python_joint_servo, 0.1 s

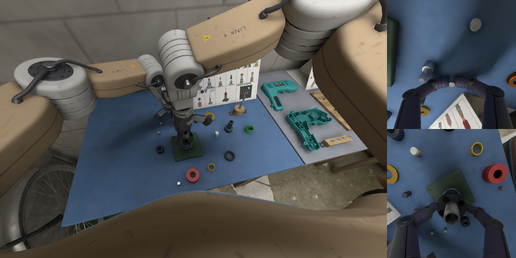R joints 110 -12 -111 89 -65 19 36, 334 -2 95, 0 0 -100, -91 41 0, 53, tips 0 -35 146, 0 35 146. L joints 87 -5 -109 53 -58 5 9, 489 22 4, 15 -19 -97, 80 60 0, 8, tips 0 13 129, 0 -11 130. Torso joints 524. Base. Head -6 57. Camera 90 -7 529, 53 -6 -85, -10 -99 0
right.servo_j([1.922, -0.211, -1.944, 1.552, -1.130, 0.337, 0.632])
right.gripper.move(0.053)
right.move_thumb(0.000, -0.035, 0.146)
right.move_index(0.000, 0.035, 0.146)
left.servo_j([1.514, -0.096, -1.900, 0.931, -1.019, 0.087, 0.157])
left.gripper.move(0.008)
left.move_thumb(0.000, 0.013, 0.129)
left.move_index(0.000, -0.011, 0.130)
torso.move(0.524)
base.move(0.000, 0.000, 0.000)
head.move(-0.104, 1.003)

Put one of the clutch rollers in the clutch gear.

right.servo_j([1.834, -0.231, -2.000, 1.524, -1.092, 0.259, 0.623])
right.gripper.move(0.038)
right.move_thumb(0.000, -0.025, 0.144)
right.move_index(0.000, 0.020, 0.143)
left.servo_j([1.515, -0.095, -1.899, 0.934, -1.020, 0.086, 0.159])
left.gripper.move(0.000)
left.move_thumb(0.000, 0.009, 0.127)
left.move_index(0.000, -0.005, 0.126)
